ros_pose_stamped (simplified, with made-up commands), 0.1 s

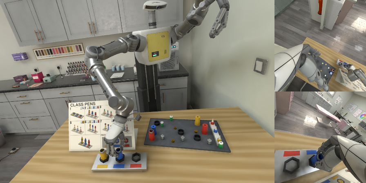R 596 -616 67, 1 0 -100, 36 -93 0, 23, tips 15 29 134, 26 68 135, 7 67 136, -11 47 60. L 693 -203 585, -42 -54 -73, -79 -17 59, 104, tips 9 10 133, 25 -112 135, 6 -113 135, -11 -113 131. Base. Camera 1109 -708 593, -83 38 -40, 46 88 -12
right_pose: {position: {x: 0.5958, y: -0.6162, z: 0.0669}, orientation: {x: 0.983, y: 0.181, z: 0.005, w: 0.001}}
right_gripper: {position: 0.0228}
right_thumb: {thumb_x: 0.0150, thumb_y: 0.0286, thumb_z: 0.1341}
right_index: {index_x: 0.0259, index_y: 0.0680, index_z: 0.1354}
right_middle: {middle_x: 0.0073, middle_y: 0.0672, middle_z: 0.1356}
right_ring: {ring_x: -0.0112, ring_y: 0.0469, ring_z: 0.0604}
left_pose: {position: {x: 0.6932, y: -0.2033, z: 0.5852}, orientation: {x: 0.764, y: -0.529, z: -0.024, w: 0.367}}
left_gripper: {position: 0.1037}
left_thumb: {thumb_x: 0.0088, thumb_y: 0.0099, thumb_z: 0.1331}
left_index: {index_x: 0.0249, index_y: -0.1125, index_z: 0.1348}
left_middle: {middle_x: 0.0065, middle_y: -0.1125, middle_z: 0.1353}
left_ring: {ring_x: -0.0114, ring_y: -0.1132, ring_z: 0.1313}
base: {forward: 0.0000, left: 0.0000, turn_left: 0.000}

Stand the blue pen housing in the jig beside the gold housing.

right_pose: {position: {x: 0.5958, y: -0.6164, z: 0.0666}, orientation: {x: 0.983, y: 0.181, z: 0.004, w: 0.001}}
right_gripper: {position: 0.0240}
right_thumb: {thumb_x: 0.0151, thumb_y: 0.0283, thumb_z: 0.1339}
right_index: {index_x: 0.0256, index_y: 0.0687, index_z: 0.1353}
right_middle: {middle_x: 0.0072, middle_y: 0.0678, middle_z: 0.1353}
right_ring: {ring_x: -0.0111, ring_y: 0.0466, ring_z: 0.0604}
left_pose: {position: {x: 0.6932, y: -0.2034, z: 0.5854}, orientation: {x: 0.764, y: -0.529, z: -0.024, w: 0.367}}
base: {forward: 0.0001, left: 0.0000, turn_left: 0.001}
